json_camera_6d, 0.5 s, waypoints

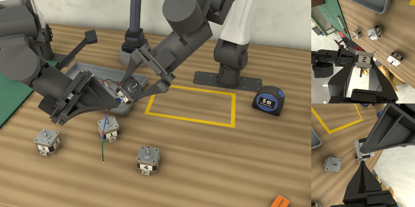R -86 -2 600, 78 58 24, 50 -33 -80, 1. L -53 -28 614, -74 66 12, 67 74 9, 42. Camera 509, 0 -77 -64
{"right": {"position": [-0.086, -0.002, 0.600], "rotation": [0.381, -0.746, 0.547, 0.498, -0.333, -0.801], "gripper": 0.001}, "left": {"position": [-0.053, -0.028, 0.614], "rotation": [0.031, -0.151, 0.988, 0.670, 0.736, 0.091], "gripper": 0.042}}

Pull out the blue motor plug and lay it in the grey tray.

{"right": {"position": [-0.129, 0.032, 0.551], "rotation": [0.556, -0.578, 0.598, 0.498, -0.345, -0.796], "gripper": 0.000}, "left": {"position": [-0.042, -0.052, 0.653], "rotation": [0.122, -0.324, 0.938, 0.674, 0.721, 0.161], "gripper": 0.031}}
